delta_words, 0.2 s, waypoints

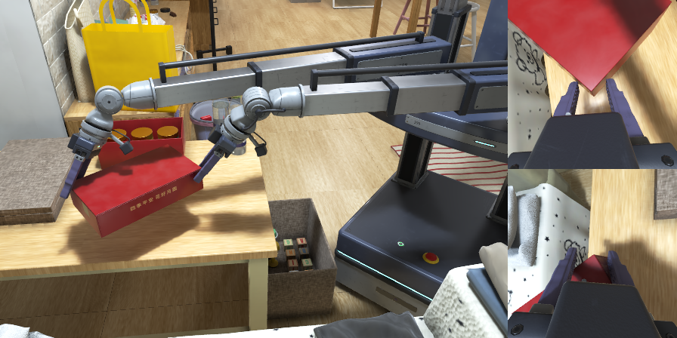R -443 606 806, -44 80 -40, -6 42 91, 42. L -138 605 879, -60 80 1, 4 2 100, 37. Camera 770, 0 56 83, 100 0 0

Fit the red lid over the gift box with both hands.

R away 20 tipaway 0 close 2 L left 10 away 15 tipaway 0 close 3
